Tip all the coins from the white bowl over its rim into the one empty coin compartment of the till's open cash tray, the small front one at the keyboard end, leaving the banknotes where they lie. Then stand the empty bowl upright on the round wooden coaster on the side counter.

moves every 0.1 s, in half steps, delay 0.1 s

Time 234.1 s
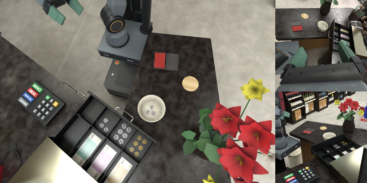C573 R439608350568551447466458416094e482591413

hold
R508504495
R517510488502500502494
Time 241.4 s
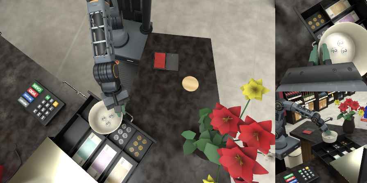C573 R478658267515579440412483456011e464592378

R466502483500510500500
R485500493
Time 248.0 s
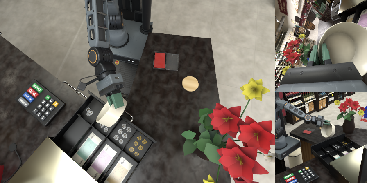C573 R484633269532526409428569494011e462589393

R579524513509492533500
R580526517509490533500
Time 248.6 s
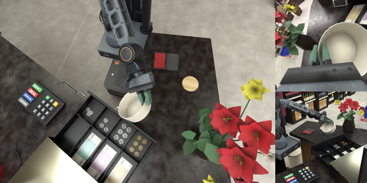C573 R510643275528547416407536489011e466589391

R579538533511484531500
R578540537511482531500
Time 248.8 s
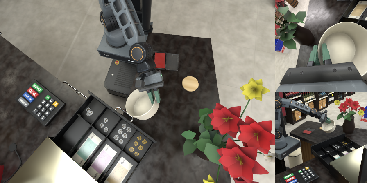C573 R519647278527554420404525485011e469590390

R578542539511482529500
R578544543509480529500
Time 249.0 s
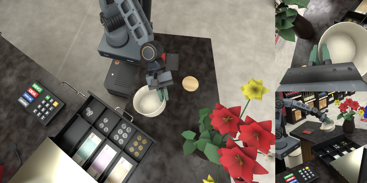C573 R525650281526559423403517481011e472590388

R581546549509480529500
R581546553508480525500
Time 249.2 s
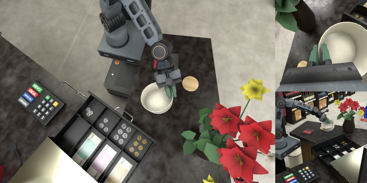C573 R536656287524566428404504472011e475591386

R579546553508478523500
R577548555508478523500
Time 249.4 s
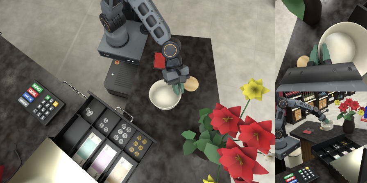C573 R545662293523570433406496465011e479592384

R577550557508478521500
R575550556505480516500
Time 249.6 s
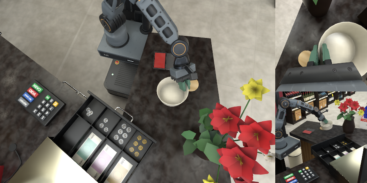C573 R554667299522574437410490457011e484594383

R567546550505482512500
R550534538503486508500
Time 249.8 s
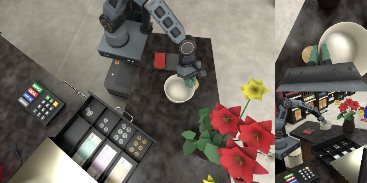C573 R562673305522577440415486450011e489596382

R532524523503492506500
R515510511
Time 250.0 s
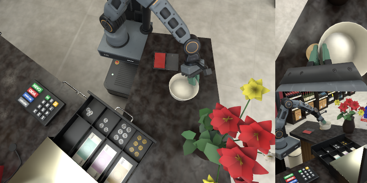C573 R567676309523578442417484446011e493598381

hold
hold
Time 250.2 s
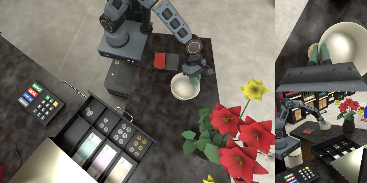C573 R569678310523579443418484445011e495599381

hold
hold
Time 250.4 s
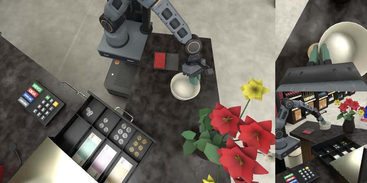C573 R568677310523579443418484445011e495599381

R511502509498500502500
R524508520
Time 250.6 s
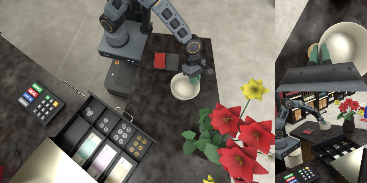C573 R569677310523579443418484445011e495599381

R543518532
R554526541
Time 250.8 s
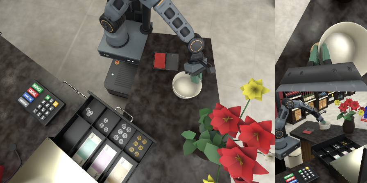C573 R572679313522579442418483446011e496600381

R550532540500498502500
R539532531
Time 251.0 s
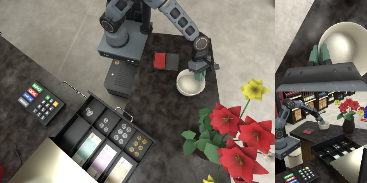C573 R579682317522579442418483445011e501602382

R524530520
R511524511
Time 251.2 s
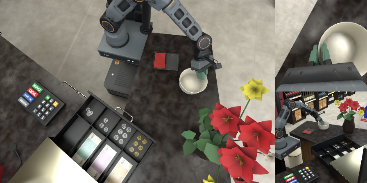C573 R582686320522579443418483445011e504604382

R502516504
R500508502
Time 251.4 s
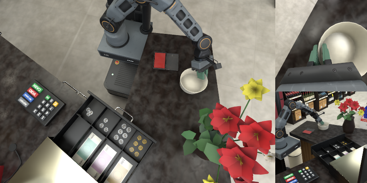C573 R583689321522579443418483445011e506605382

hold
R500502500
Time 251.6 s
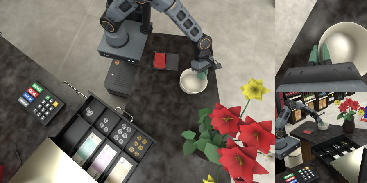C573 R583689321522579443419482445011e507606382

hold
hold
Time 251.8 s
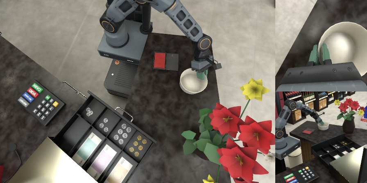C573 R583689321522579443419482444011e507606382

R500498500500500500500
hold
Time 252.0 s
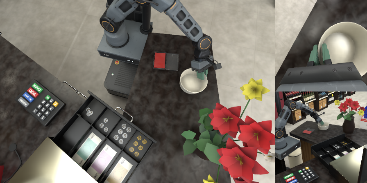C573 R583689321522579443419482444011e507606382

hold
hold
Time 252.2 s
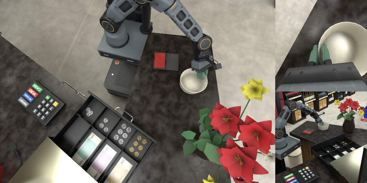C573 R583689321522579443419482444011e507606382

R500500500500500500519
hold
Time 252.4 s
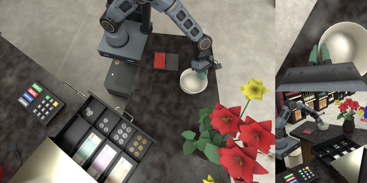C573 R583689321522579443419482444011e507606382

hold
hold
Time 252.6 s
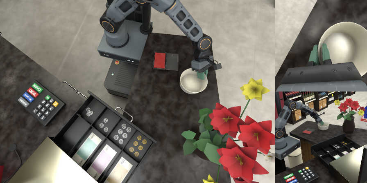C573 R583689321522579443419482444012e507606382

hold
hold
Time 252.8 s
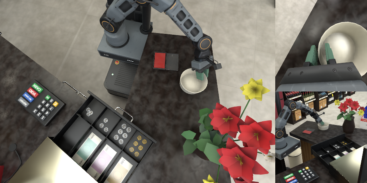C573 R583689321522579443419482444029e507606382

R498496500500500500521
R496488504
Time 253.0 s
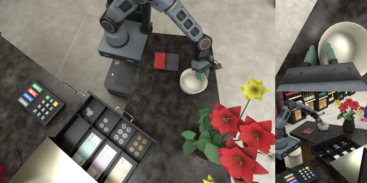C573 R583689321522579443419482444035e507606382

R495476509500502498529
R493458517
